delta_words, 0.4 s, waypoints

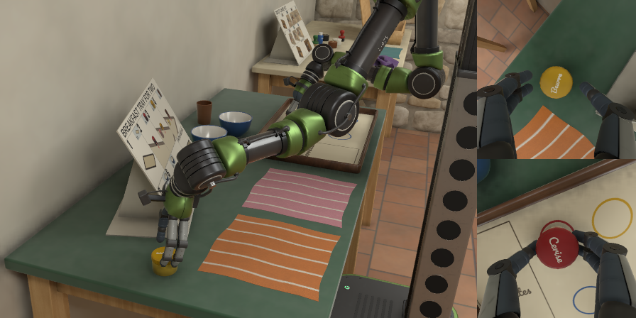R 215 646 1792, -22 97 14, 56 0 83, 45, tips 0 -31 145, 12 31 147, -12 31 147. L -130 641 964, -24 97 -8, -33 0 95, 73, tips 0 46 145, 12 -45 147, -12 -45 147. Base. Camera 696, 1 41 91, 100 -4 0

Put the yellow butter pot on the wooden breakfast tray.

R down 5 near 1 tipaway 0 close 15t500512497i500489498m500489498 L down 31 tipaway 0 close 1t500500500i500500499m500500499
